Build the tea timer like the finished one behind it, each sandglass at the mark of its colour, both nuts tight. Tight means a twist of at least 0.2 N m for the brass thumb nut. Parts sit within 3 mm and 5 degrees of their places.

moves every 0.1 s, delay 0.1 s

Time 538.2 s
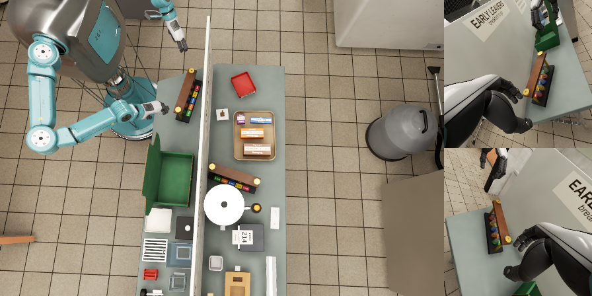C576 R425819368500600500589500545046t515517624i524577625m506577625e343755321 L447819455500600500440500580046t515484624i524423626m506423625e434750545

hold
hold
hold
hold
hold
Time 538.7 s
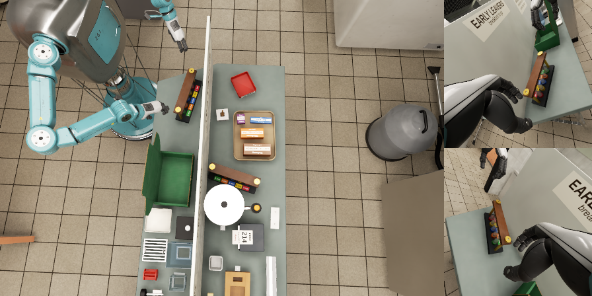C576 R425819368500600500589500545046t515517624i524577625m506577625e343755321 L447819455500600500440500580046t515484624i524423626m506423625e434750545

done
